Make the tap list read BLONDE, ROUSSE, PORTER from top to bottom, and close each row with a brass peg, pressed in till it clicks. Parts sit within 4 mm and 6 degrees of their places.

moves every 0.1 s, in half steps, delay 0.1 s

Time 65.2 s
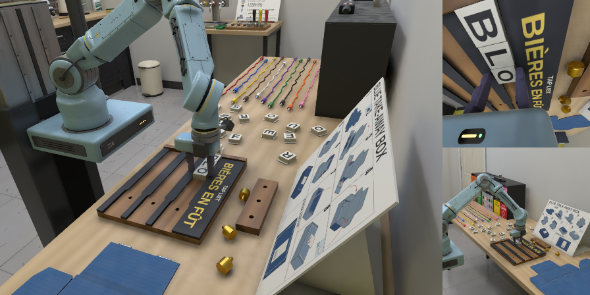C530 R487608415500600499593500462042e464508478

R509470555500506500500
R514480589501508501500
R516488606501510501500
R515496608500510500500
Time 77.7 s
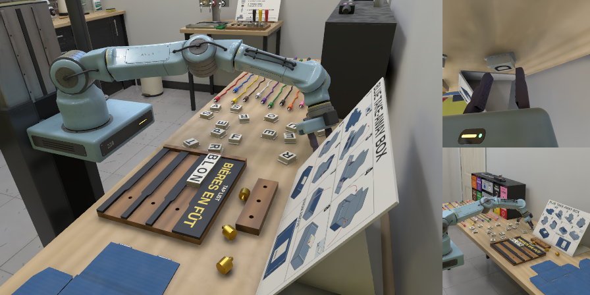C530 R571611437523584451590500543042e484555492

R500512500
hold
R500498500
R500500500500500500460
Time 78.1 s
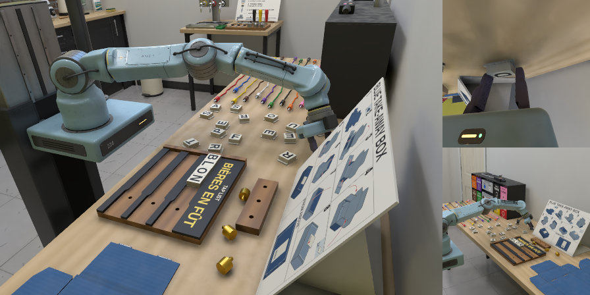C530 R571613437523584451590500543042e484557492

R500500500500500500460
R500500500500500500460
hold
hold
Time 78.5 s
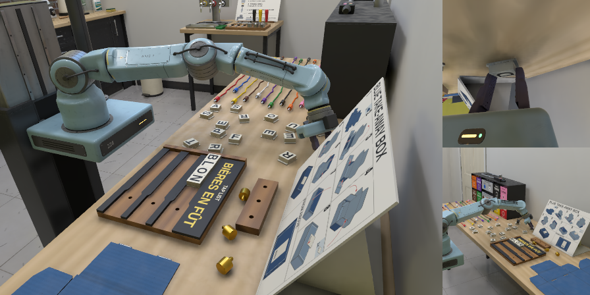C530 R571613437523584451590500543035e484557492

hold
hold
hold
R500480500
R499462501
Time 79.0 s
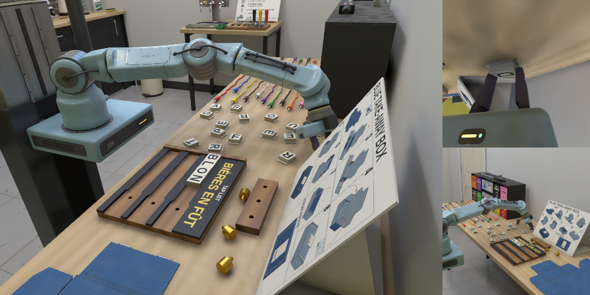C530 R571612437523584451590500543034e484556492

R483456508
R467458518
R457460525
R447472529
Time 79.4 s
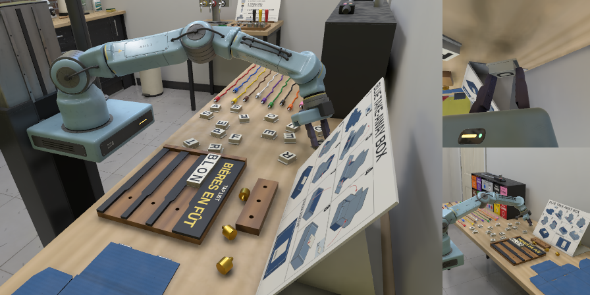C530 R566603439524584451590500543034e483546498

R437486533e474432574
R427496540e472438574
R421504542e466440569
R421520539e468452559
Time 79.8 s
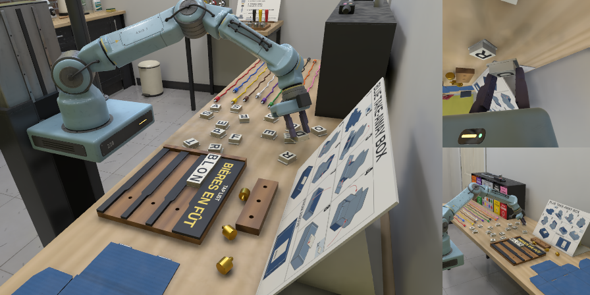C530 R552601447524584451590500543034e477531514

R429538538e476472548
R450550526e489494532
R476548512e503512514
R491540503e507518502
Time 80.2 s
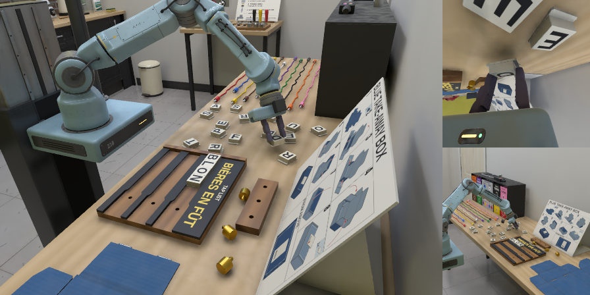C530 R539608454524584451590500543034e472524524

R499522501e504512499
R500508500e503506500
R501502499500500500510
R500500500500500500507
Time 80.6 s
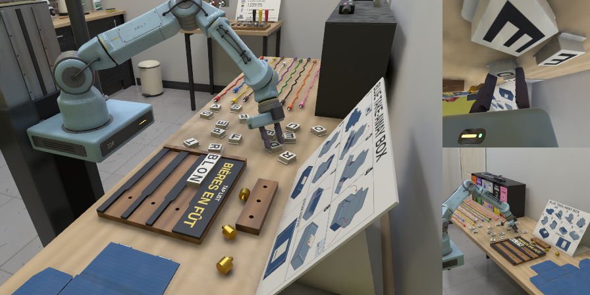C530 R539613454523584451590500543034e473526525

hold
R500500500
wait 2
R500498500
R501484501
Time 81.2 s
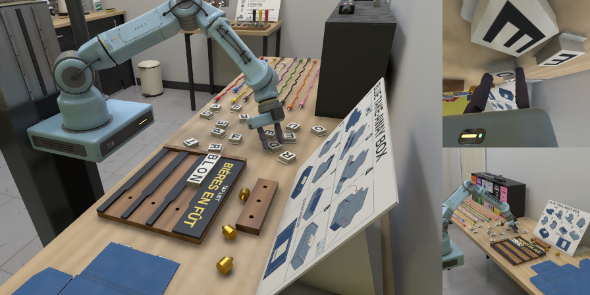C530 R539613454523584451590500543042e473526525

R503474503504500501500
R501480504515500507500
R500492503525500512500
R500498503529500513500
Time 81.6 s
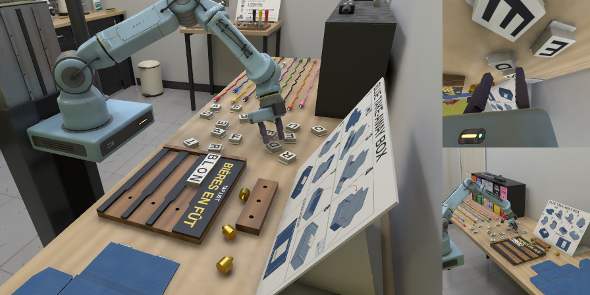C530 R539609455520588457590500543042e472523522

R500498506529500513500
R499498504528500515500
R499500501529498516500
R499500501529500513500
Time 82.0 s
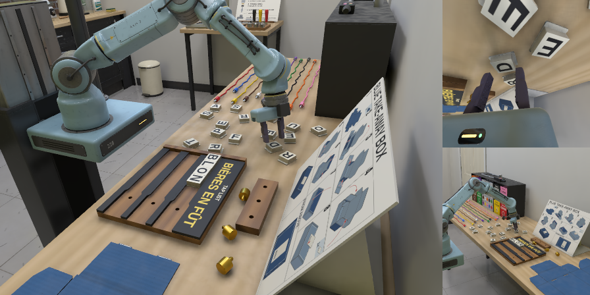C530 R539609456509598480590501543042e474520506

R500500500528500512500
R499498501524500510500
R500500500517500509500
R499500501511500506500
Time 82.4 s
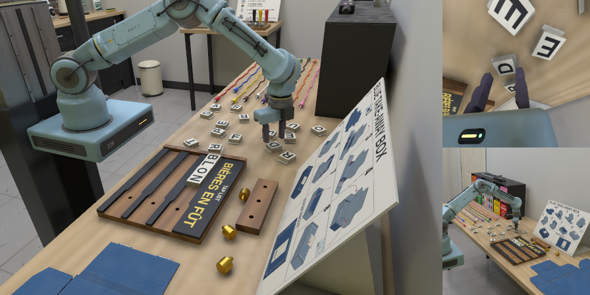C530 R539608456502600496590500543042e475521498

hold
R500500500
hold
hold
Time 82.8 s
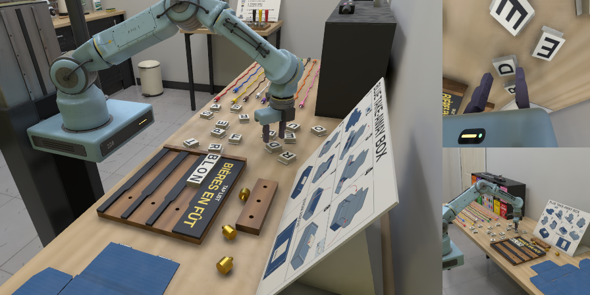C530 R539609456500600500590500543042e475522495

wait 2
R501512499
R501524496500498500500
R500526497
R500518500
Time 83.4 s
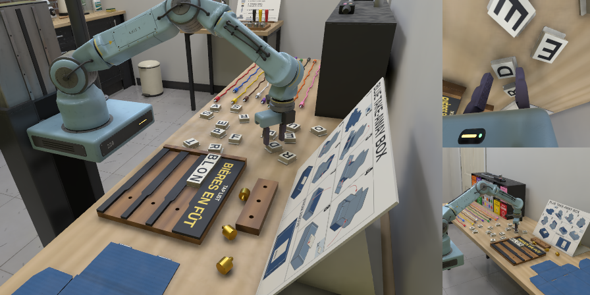C530 R539611456500600500590500543042e476524494

R500510500
hold
hold
R500500500500500500460
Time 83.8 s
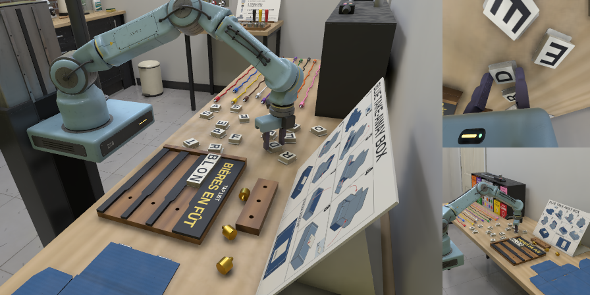C530 R539614456500600500590500544042e476525494

R500500500500500500460
R500500500500500500460
hold
hold
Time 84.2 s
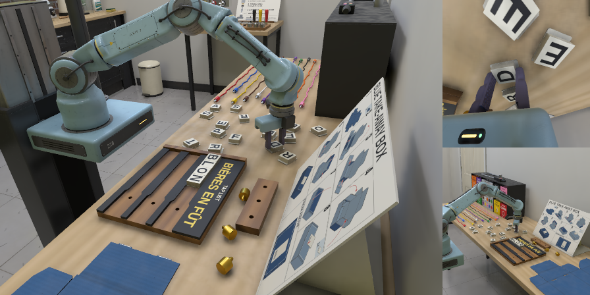C530 R539614456500600500590500544035e476525494

hold
hold
hold
R500480500500498500500
R497460497500494500500
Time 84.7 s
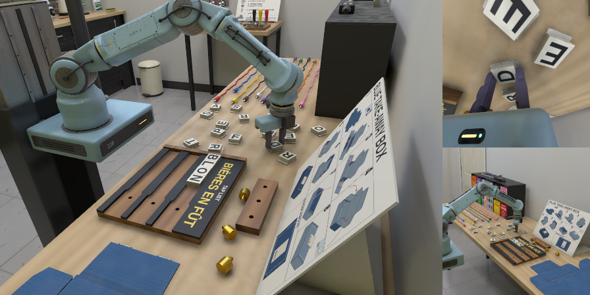C530 R539614456500600500590500544035e476525494

R485450484500482500500
R471454467500468500500
R460466455500462500500
R454478450500460500500
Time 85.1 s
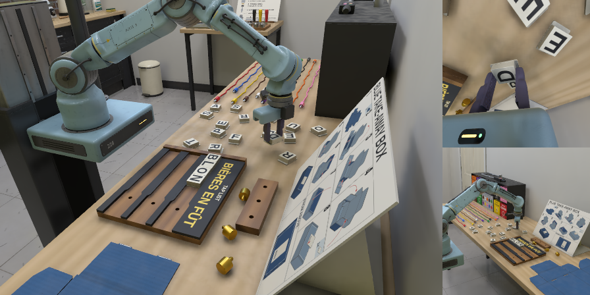C530 R535603451500600500581500559035e471515490

R452490447500462500500
R452494444500462500500
R452498444500462500500e478478463
R452500447500462500500
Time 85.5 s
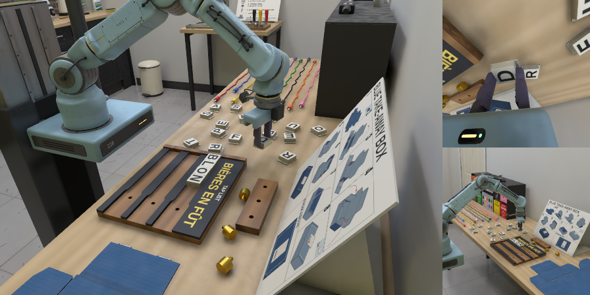C530 R525601441500600500563500578035e467510483

R452500447499462501500
R452498444499462501500
R452500444500462500500
R450500445500462500500
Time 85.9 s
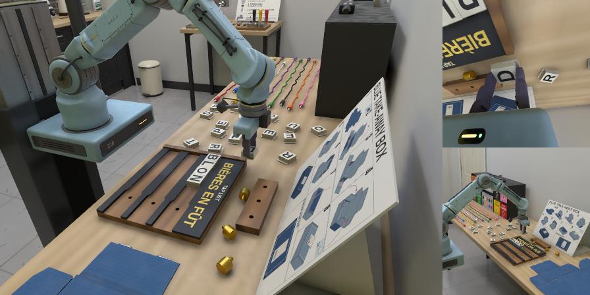C530 R513601427500600500535500594035e460505471

R450500445500462500500
R453498445500462500500
R452500447500462500500
R452500447500462500500
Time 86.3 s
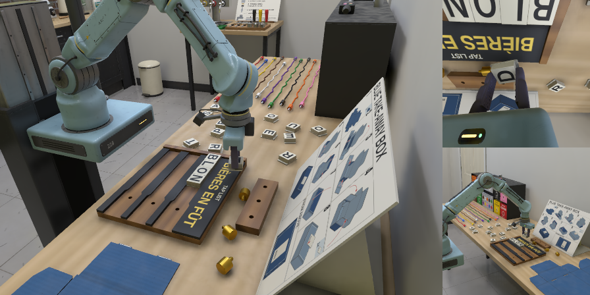C530 R504601417500600500510500600035e455503464

R450500445500462500500
R452500444500462500500
R453500445500462500500
R452500444500462500500
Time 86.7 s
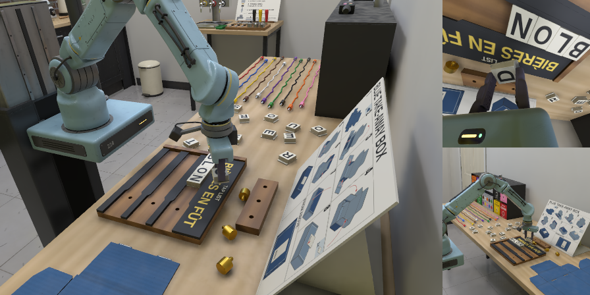C530 R491601403500600500477500597035e446501451

R450500445500462500500
R450500445500462500500
R450500445500462500500
R452500444500462500500
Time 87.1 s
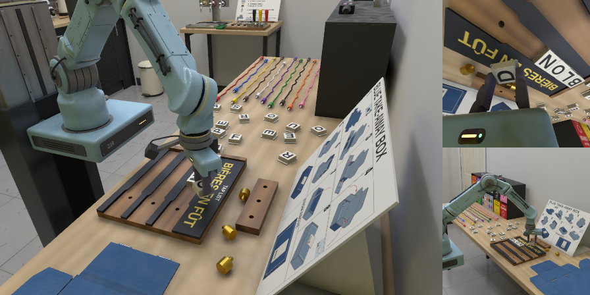C530 R480601391500600500450500586035e438502441

R453500445500462500500
R452500447500462500500
R450502445500462500500e467510465
R450504445500460500500e467512465
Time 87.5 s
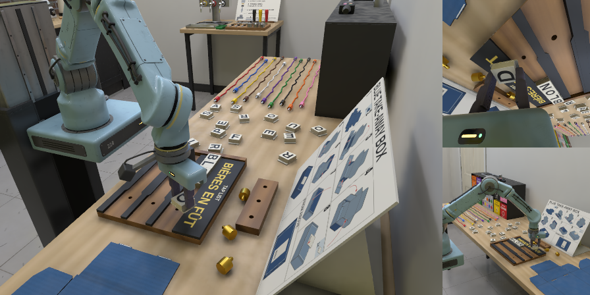C530 R470601379500600500427500568035e430503433

R454510447500462500500
R456516451500464500500
R467520463500470500500
R479522476500478500500
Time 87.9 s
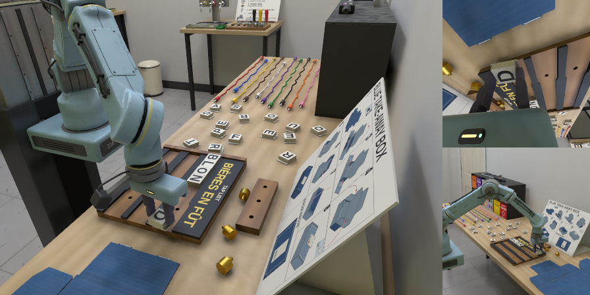C530 R461603369500600500412500547035e425506427

R490516487499488499500
R496508496500494500500
R499504501500498500500
hold
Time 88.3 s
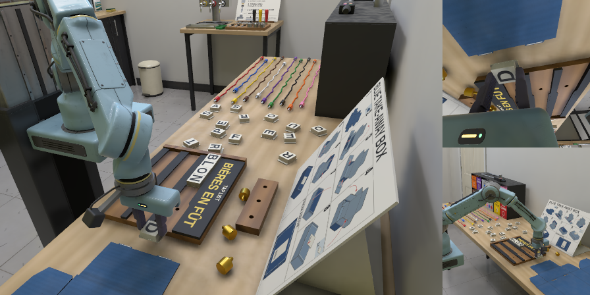C530 R458607366500600500407500537035e422509423

R500500500
hold
hold
hold
R501506504500502500500
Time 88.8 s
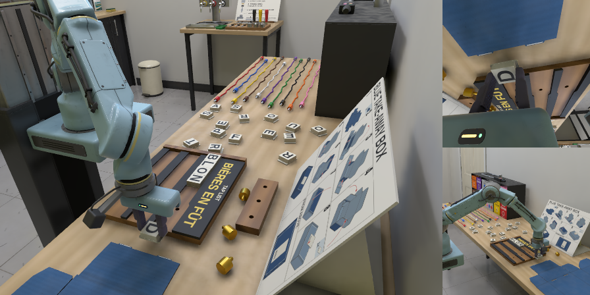C530 R458607366500600500407500537035e422509423

R505512511
R512512524500502500500
R518506539
R524506557
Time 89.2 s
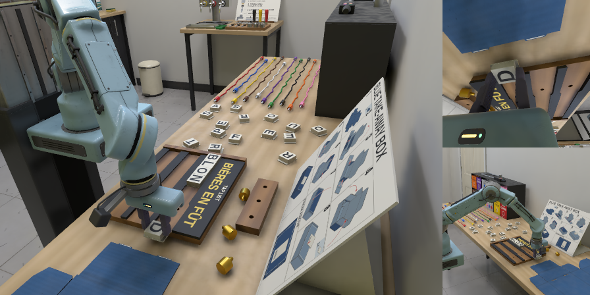C530 R459609370500600500408500538035e423509424

R528508573
R535506586
R538504594
R538504594
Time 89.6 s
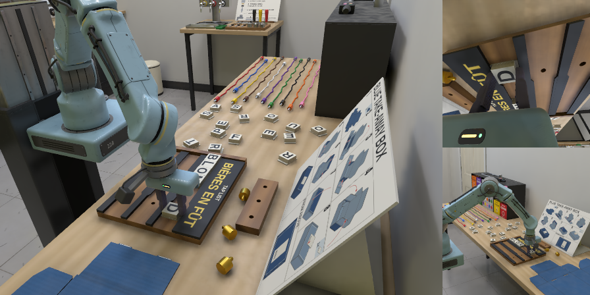C530 R466610386500600500408500538035e428503431

R534504584
R523504558
R514504531
R505502511
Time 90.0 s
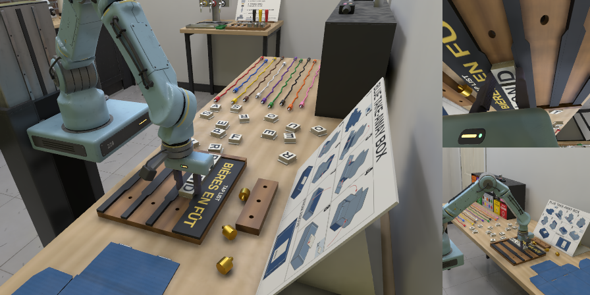C530 R473610402500600500408500538035e433498440

R503502503501500501510
R500502500501500501507
hold
hold
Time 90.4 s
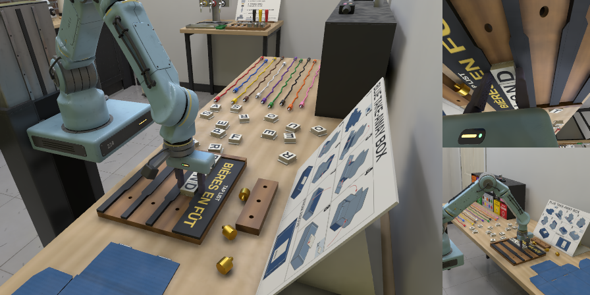C530 R473610403500600500408499538042e433498441

hold
hold
R503482506
R508466517e499476528
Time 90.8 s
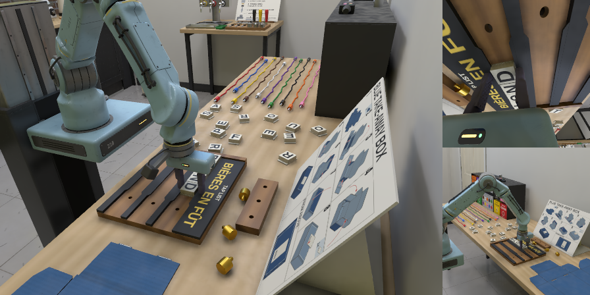C530 R473609403499600500408499538042e433498441

R529466547499502499500
R554480576500504500500
R566490589500504500500
R566496589
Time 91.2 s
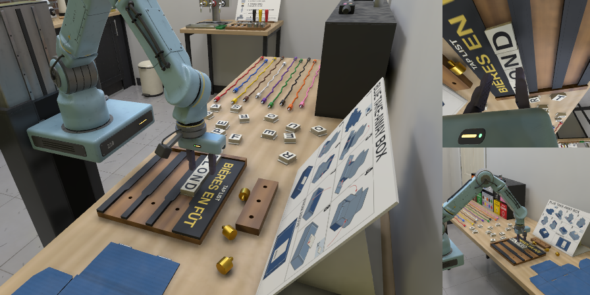C530 R481604415500600500408500540042e436494449

R566500589500504500500
R567500590
R566500589500504500500
R566500589
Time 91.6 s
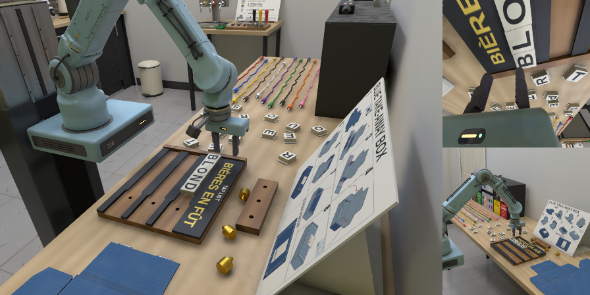C530 R498603436500600500410500543042e446494463

R565502590500504500500
R566500589
R566500589500502500500
R566502589500504500500e538520557
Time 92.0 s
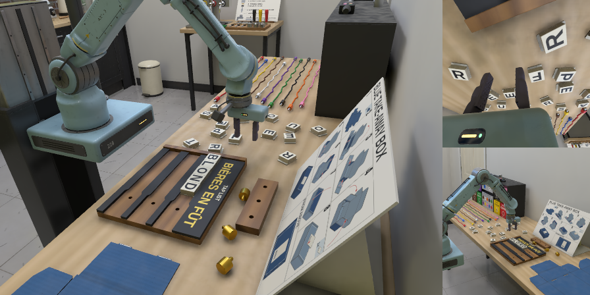C530 R511603454500600500410500545042e453496472

R565504588e538524557
R561508583501502499500e534528550
R548516567501502499500
R534520547500502500500
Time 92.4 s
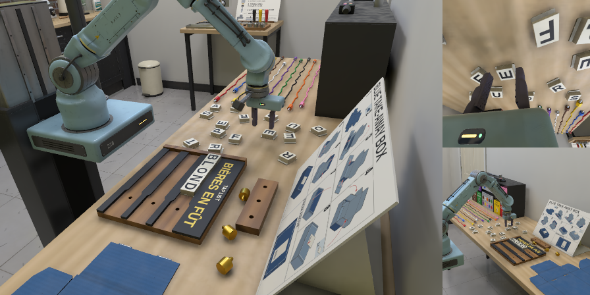C530 R525605472500600500411500546042e461502483

R519516523
R507512507
hold
hold
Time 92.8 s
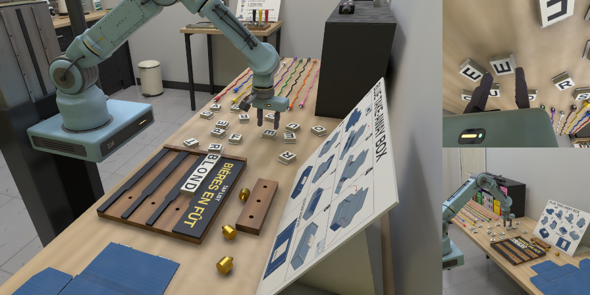C530 R528608477500600500412500547042e465506487

hold
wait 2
R504514499
R507526496
R507528496
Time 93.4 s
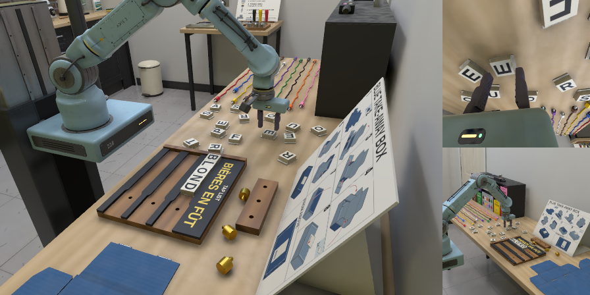C530 R529610477500600500412500547042e465507487

R501520499
hold
hold
R500500500
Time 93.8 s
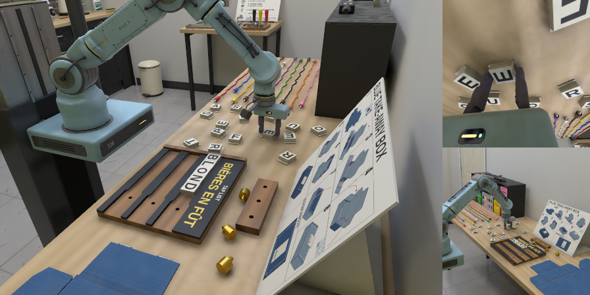C530 R529613476500600500412500547042e467510486

R500500500500500500460
R500500500500500500460
R500500500500500500460
R500500500500500500464
hold
